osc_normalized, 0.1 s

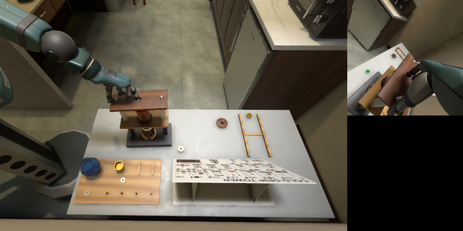R 457 -489 312, -8 -11 -99, 75 -67 1, 61, tips 15 -6 125, 15 95 127, 7 45 63. Base. Camera 340 -877 787, 36 39 -85, 73 -68 -1

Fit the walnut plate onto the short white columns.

[0.000, 0.000, 0.000, 0.000, 0.000, 0.000, 0.02, -0.003, -0.075, -0.009, -0.009, 0.064, -0.006, 0.000, 0.000, 0.000, 0.000, 0.000, 0.000]
